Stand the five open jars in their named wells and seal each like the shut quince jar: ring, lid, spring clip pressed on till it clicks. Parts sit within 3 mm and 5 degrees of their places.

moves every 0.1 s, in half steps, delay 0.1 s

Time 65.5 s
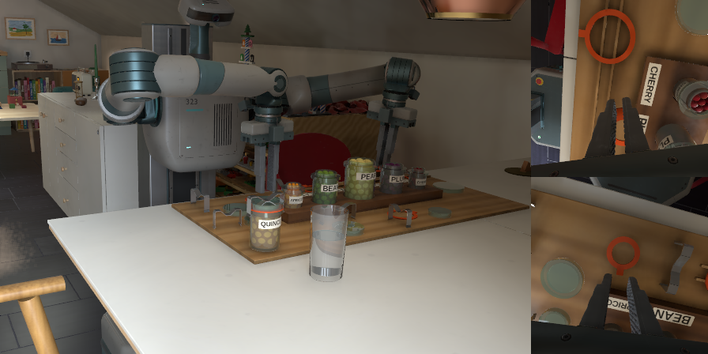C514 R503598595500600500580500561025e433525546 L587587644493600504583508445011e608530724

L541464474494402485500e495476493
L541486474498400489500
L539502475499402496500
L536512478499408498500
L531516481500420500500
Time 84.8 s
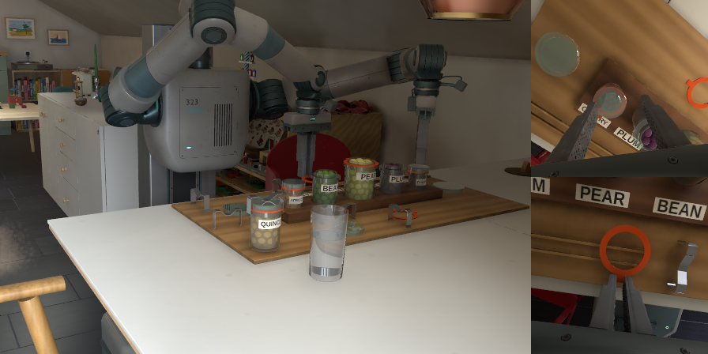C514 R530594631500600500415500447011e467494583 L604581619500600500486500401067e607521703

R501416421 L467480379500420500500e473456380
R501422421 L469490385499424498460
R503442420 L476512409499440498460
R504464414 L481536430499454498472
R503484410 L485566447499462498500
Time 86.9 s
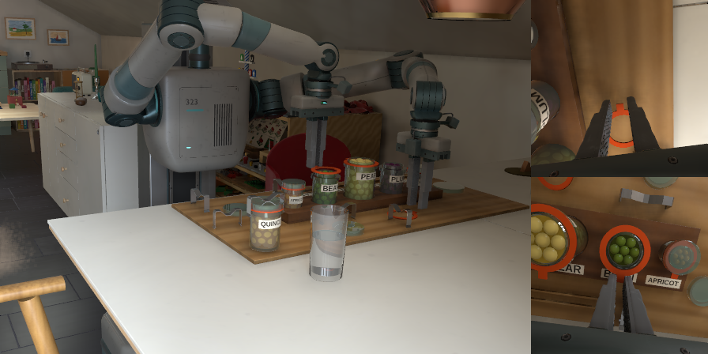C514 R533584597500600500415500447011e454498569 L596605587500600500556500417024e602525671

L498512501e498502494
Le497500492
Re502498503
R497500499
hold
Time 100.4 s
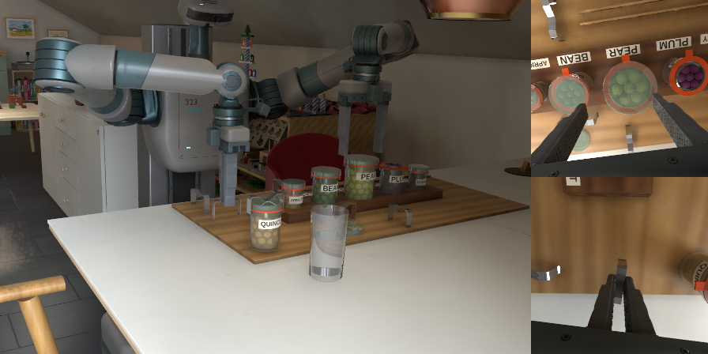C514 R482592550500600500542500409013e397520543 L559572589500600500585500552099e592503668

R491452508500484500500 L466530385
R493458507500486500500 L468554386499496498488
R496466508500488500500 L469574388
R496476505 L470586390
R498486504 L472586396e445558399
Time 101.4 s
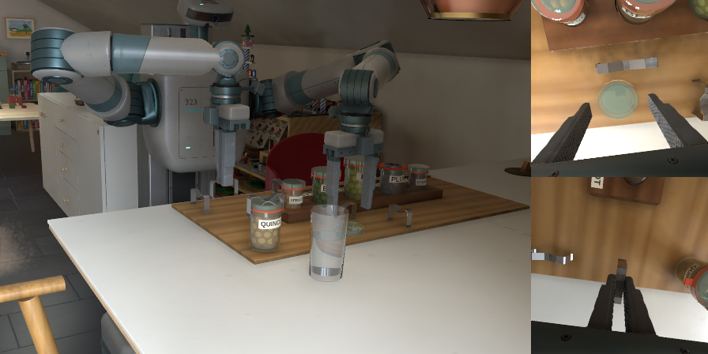C514 R480583551500600500551500414013e395516544 L548596548500600501584499555087e572519629

hold
R499498503
hold
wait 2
L502498503
hold
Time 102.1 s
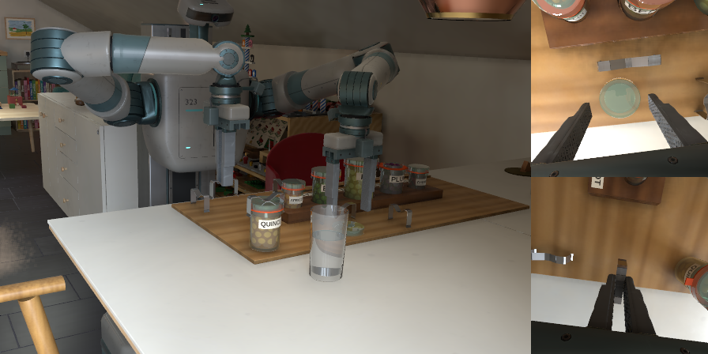C514 R480583551500600500551500414013e395516544 L548596548500600500584500555087e572519630

L502498503
hold
hold
L499514503
L499528503
L499538503
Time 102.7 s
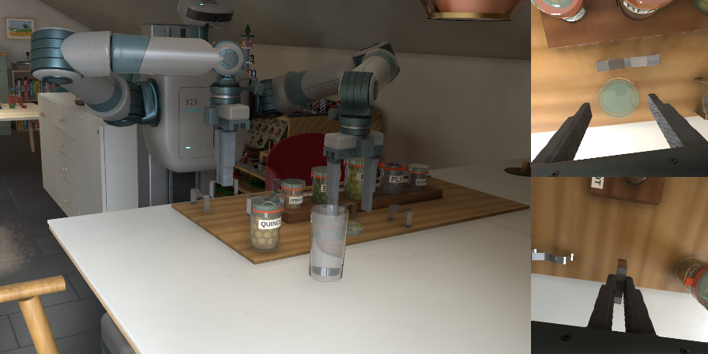C514 R480583551500600500551500414013e395516544 L549598548500600500584500555087e572520629

L501536502
L501532502
L499526503e498514494
L499516503
hold
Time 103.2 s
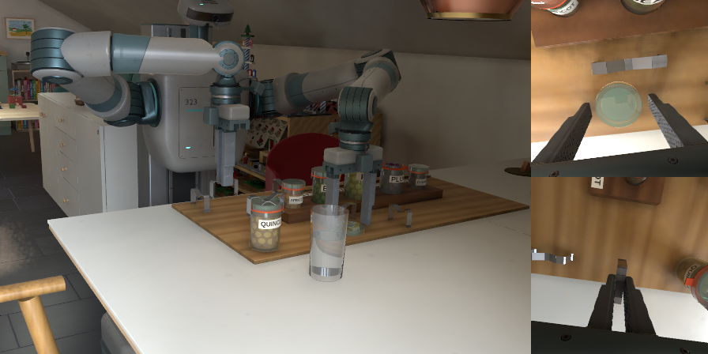C514 R480583551500600500551500414013e395516544 L549605548500600500584500555087e573523629

hold
hold
L501498502500500500460
R502498503 L501494502500500500460
R511496509 L502478506500498500460
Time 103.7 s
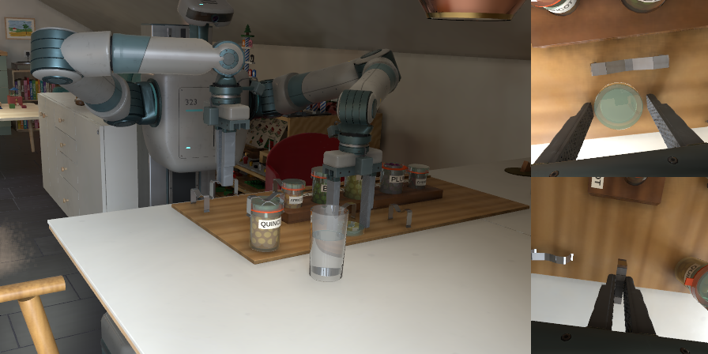C514 R480583551500600500551500414013e395516544 L549606548500600500584500555071e573523629

R523492516 L505456514498498501490
R539488524498498501500 L514430527498494501490
R552484532 L523414545500492500490e521454541
R564480541 L537408567500486500500e533444562
R576478547 L547408586500482500500e543440580
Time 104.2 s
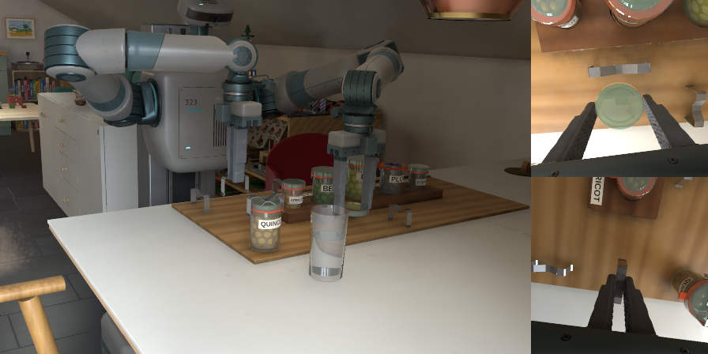C514 R489581556499600500552500415013e405514545 L552592555500600500581500559071e577515637

R584476551 L554412599500480500500
R588478553 L558416606502478499500
R586482555e594484523 L558424608503478501500
R584488551e589486526 L560434612503476501500
R576492547e580490525 L564454617501476502500
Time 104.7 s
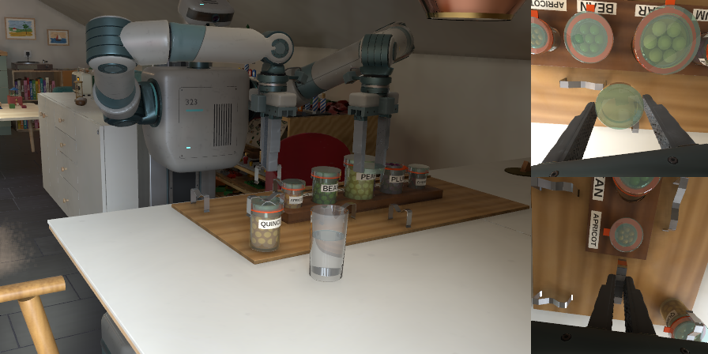C514 R508577567499600500552500415013e425509550 L565574577500600499570500571071e588504660

R564496541e571498522 L567474621500474500500
R552498532e556502517 L566490624500474500500
R539500524e541504513 L566498624503474501500
R522500514 L561510613503476501500
L553524597503480501500
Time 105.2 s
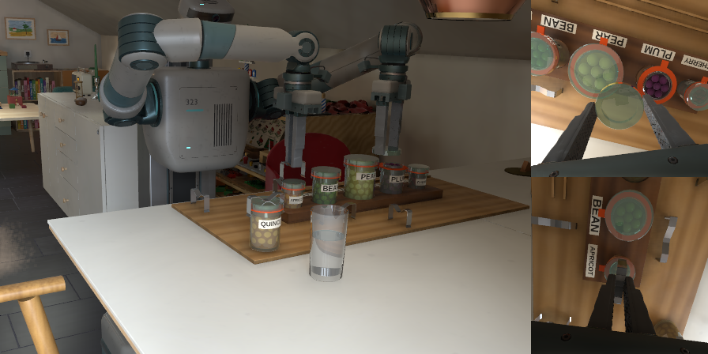C514 R520577574499600500552500415013e437508554 L581573606500600499553501585071e599505688

R498498501 L537536574502484499500
L524538549502490499500e516524545
L511526526
hold
hold
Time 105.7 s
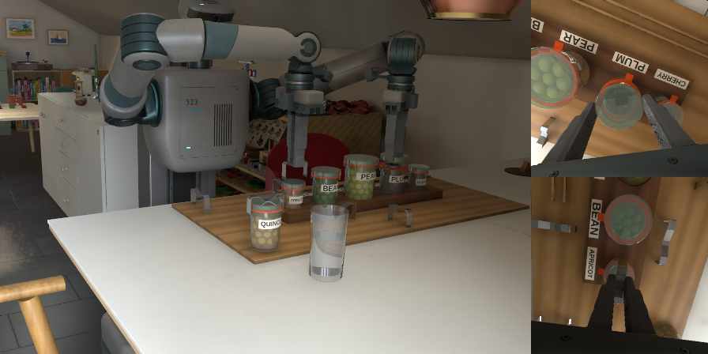C514 R520577574500600500552500415013e437509554 L586579615500600500548500588071e603510698

hold
L498496501
hold
hold
R496498501 L497496499
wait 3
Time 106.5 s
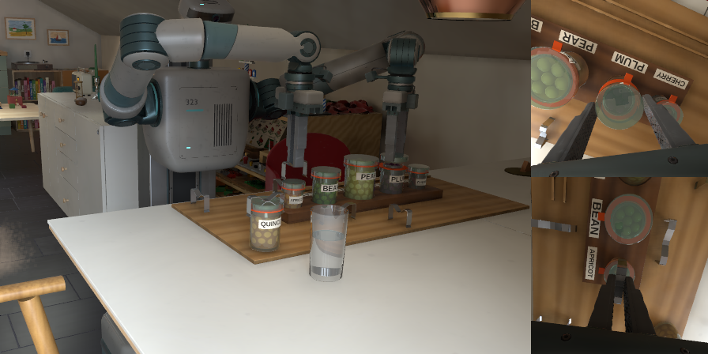C514 R519577574500600500552500415013e437508554 L586579615500600500548500588071e603510698

R498506501 L496504501
R498514501 L496510501
R497526502 L496514501
R497534502 L497514499
R498536501 L498514501
R498534501502500499500 L498514501
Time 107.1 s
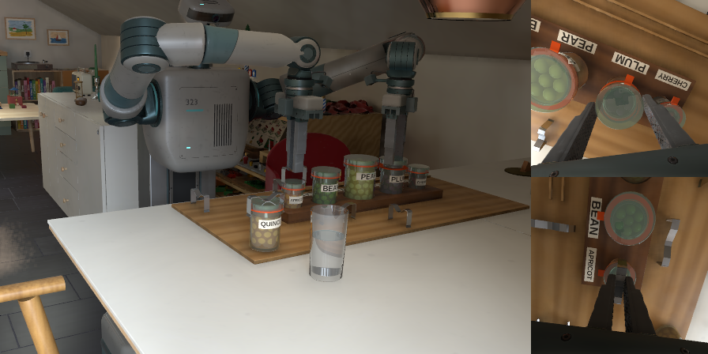C514 R519582574500600500552500415013e437511552 L586582615500600500548500588071e603512698

R498530501 L498510501
R496526501
R498526501
R498534501
R500536500
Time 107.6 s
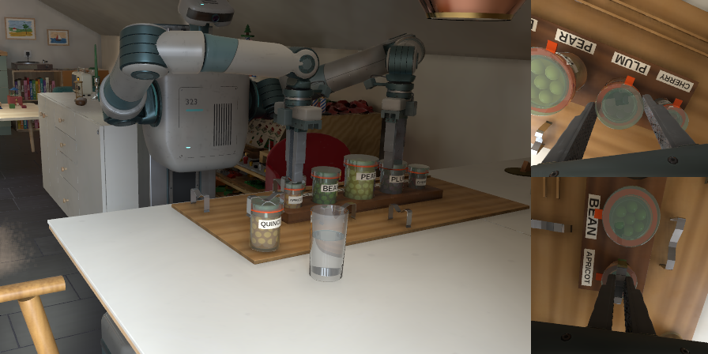C514 R519586574500600500552500415013e437514552 L586583615500600500548500588071e604512698

R498532501
R498520501
R498504501 L499498498
R498494501
R497488499
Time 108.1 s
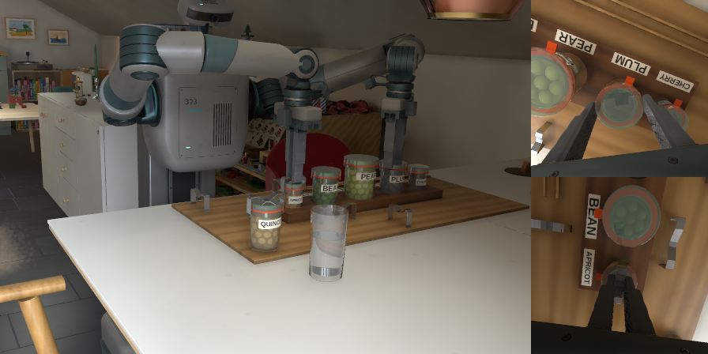C514 R519586574500600500552500415013e437514552 L586583615500600500548500588071e604512698

R496486501
R496486501 L498498501499498498500
hold
hold
hold
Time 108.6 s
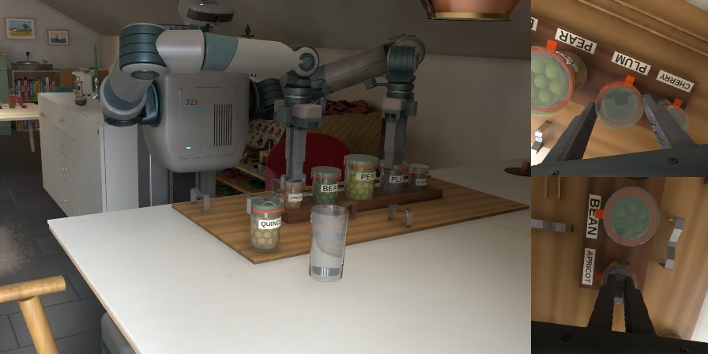C514 R519584574500600500552500415013e437513552 L586583615500600500548500588071e604512698

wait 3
L496500501
hold
hold
R498504501
R497510499500500500513 L497500499500500500512
R497510499
hold
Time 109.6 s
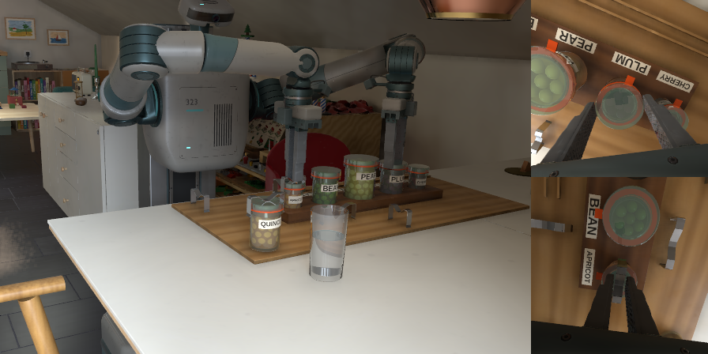C514 R519585574500600500552500415026e437514551 L586584614500600500548500588083e604512698

hold
R498496501 L497494502
R496482501500502500500e502486506 L494476502
R492468503500506500508 L491454501500502500500
R479462505499516498500 L473438499500506500500
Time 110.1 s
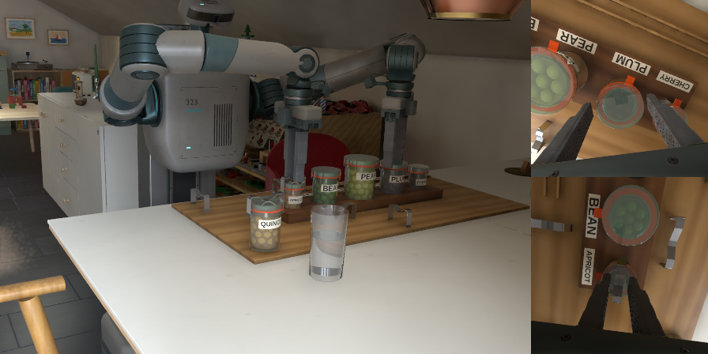C514 R519583574500600500551501414026e437512552 L585581615500600500548500588083e603511698

R463466506499528498500 L450438501500510500500
R440480508500546500500 L415454500500516500500e480462478
R420492511500562500500 L388476500500522500500
R401506515500576500500 L364492500500528500500
R389518519500586500500 L352502500500530500460
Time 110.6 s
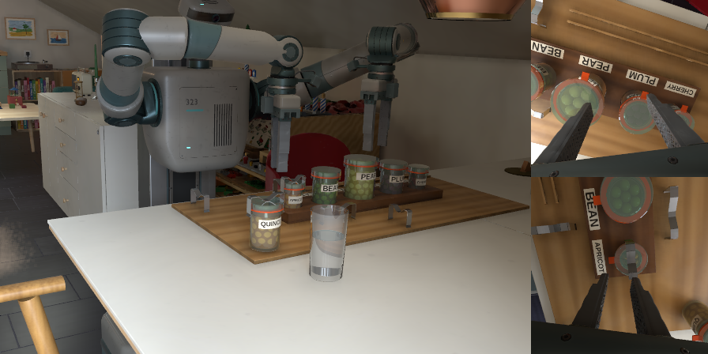C514 R506580576500600500517499401034e424505551 L567572614500600500559500581083e599503693

R380528520500594500500e402476495 L350522501500532500460e470470428
R378532521501596502500e400476499 L355542501501530502465e468476418
R378534521501596502500e400480503 L357558501501530502500e465484407
R383534520503594501500e403486504 L359564500501528502500e461492398
R390530517500588500500 L366564500499528503500e456496394
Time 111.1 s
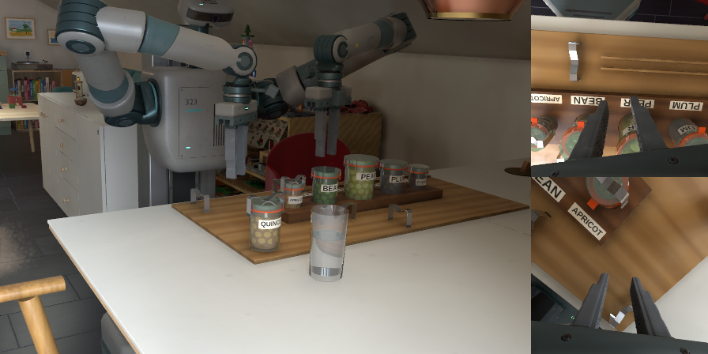C514 R480587580500600500447500415034e402500551 L535581614501600500576499565034e591498675

R404526515500578500500 L376560500499526503500e453498396
R423520515501562502500 L399550502499522503500
R443516513501546502500 L423538502499516503500
R466508507501528502500 L457522501
L481508501
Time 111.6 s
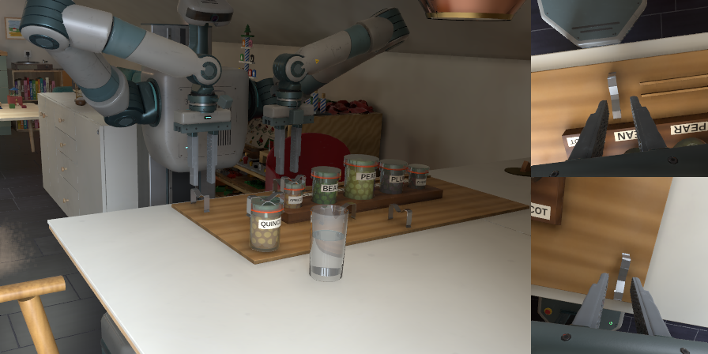C514 R463592582500600500415500447034e388499553 L515591614501600500585499553034e582497657

hold
L498498501
hold
hold
hold
hold
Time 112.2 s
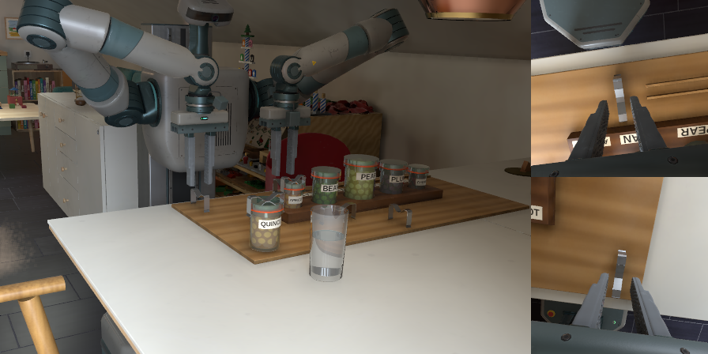C514 R463592582500600500415500448034e388499553 L514592614500600500585500553034e582497657

R502500503 L502498503
hold
hold
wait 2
R501510502 L500512500
R501522502 L500524500500502500500
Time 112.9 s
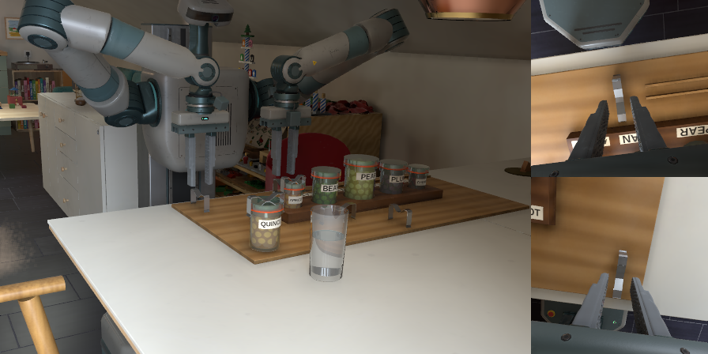C514 R463592583500600500415500448034e388499552 L514592614500600500585500553034e582497657

R501530502 L500532500
R499528503 L500530500
R499524503 L499524503
R499520503 L499518503499500498500
L499512503
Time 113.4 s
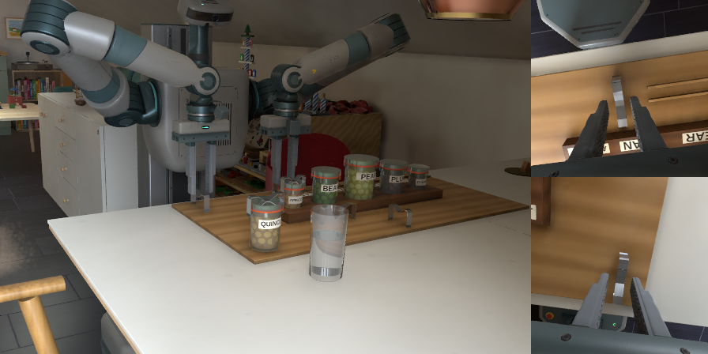C514 R463598583500600500415500448034e390503550 L514598614500600500585500552034e583501654

R498504501
hold
hold
hold
R501498502500500500466 L501498502500500500466
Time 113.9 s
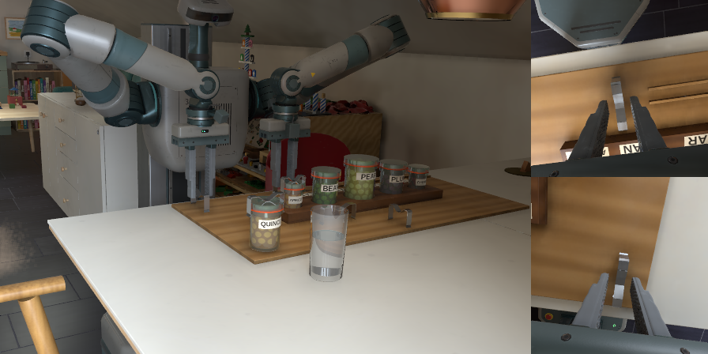C514 R463599583500600500415500448034e391503550 L514599614500600500585500552034e583501653

hold
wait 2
R498496501 L498496501
R501480502499498498500 L501478502500502500500
R507460503499494498500 L511458502500508500500
R527450503500484500500 L534436503500522500500
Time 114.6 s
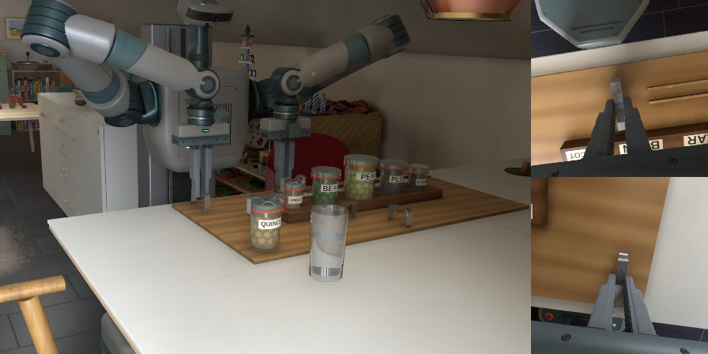C514 R464598583500600500415500447013e390502551 L515597613500600500586500551013e583500655

R552448505498470501500 L561426504500538500500e537494571
R584448505498452501500e577480505 L587416503500554500500
R607442507500436500500e598484508 L603412502500564500500
R622438508500428500500 L609406503500570500500
R629436508500424500500 L612408503501572497500
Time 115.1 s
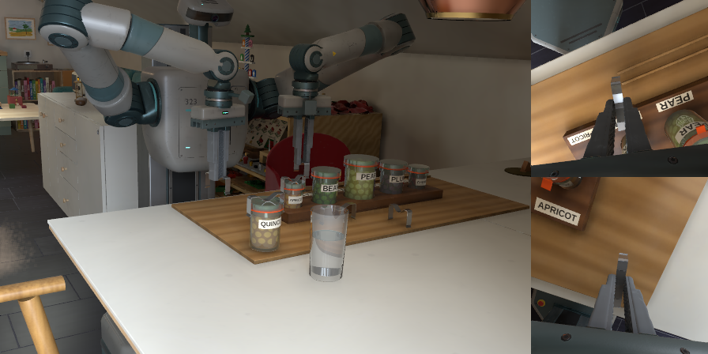C514 R479586583499600500436500423013e406497553 L531580614500600500598501519013e593501674

R632434508499422498500 L610412504501570497500
R632434508501420497500 L607422504501570497500
R632438508501420497500 L612444503502572499500
R631446507500420500500e619514527 L620468502501578497500e530540543
R631462507499420498500e622520532 L629488501501582497500e528546541
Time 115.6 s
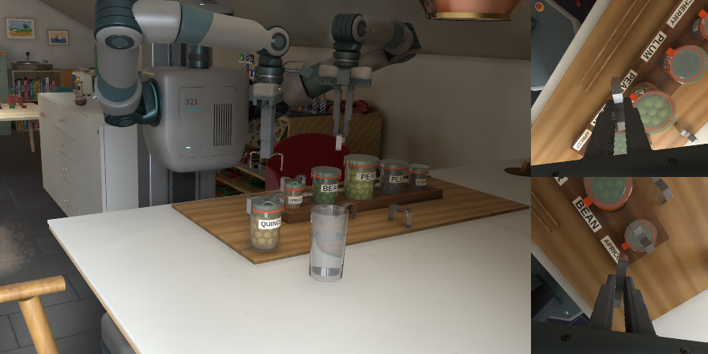C514 R509572585500600500491500400013e432499557 L556563614499600500594501465013e600508687

R629478508499422498500e619530535 L630498502499586498500e526548538
R617492507499428498500e609536534 L619514503499578498500e523550530
R598500505499438498500 L600528501499566498500
R570512503499456498500 L568542499499546496500
R542524500499472498500 L539546500501528497500
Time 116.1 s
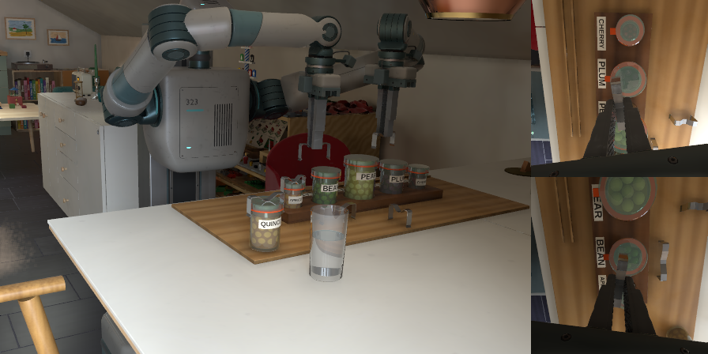C514 R535568586499600500544501410013e455505564 L582566615499600500559501419013e606519694

R517522500499486498500 L514532500
L504516499
R498502501 L497502499499502498500
hold
hold
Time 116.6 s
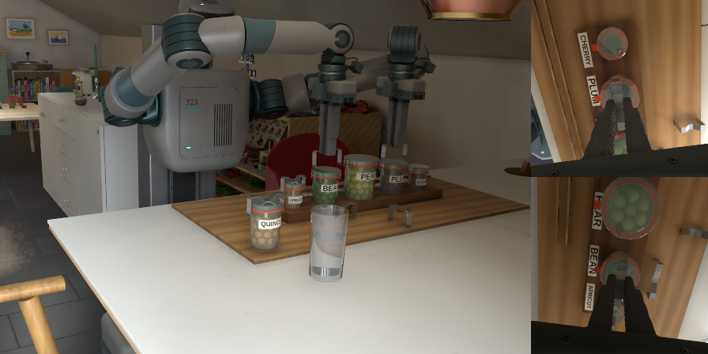C514 R539572586500600500552500415013e457508565 L586571615500600500552500414013e607521695

hold
hold
hold
R494498499
hold
hold
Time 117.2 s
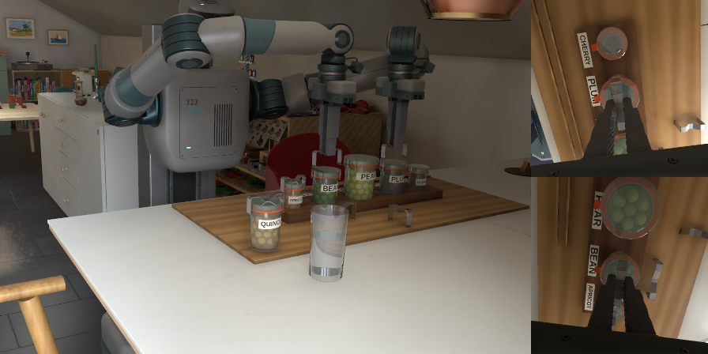C514 R539572586500600500552500415013e457508564 L586571615500600500552500414013e607521695

hold
L497496499
hold
R498500501 L497500499
R498508501 L498508501
R499518503 L498520501
R498530501 L498532501
R498534501 L498536501
